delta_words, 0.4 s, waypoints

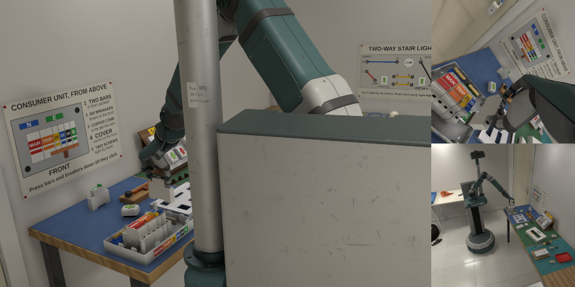R -182 423 1023, 13 97 22, -83 -1 55, 25, tips 16 19 124, 16 72 126, 7 45 63. Base. Camera 586, -2 31 95, 100 6 0

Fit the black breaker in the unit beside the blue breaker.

R down 37 away 1 tipaway 0 close 15t503528492i503472492m500500500 B500500500
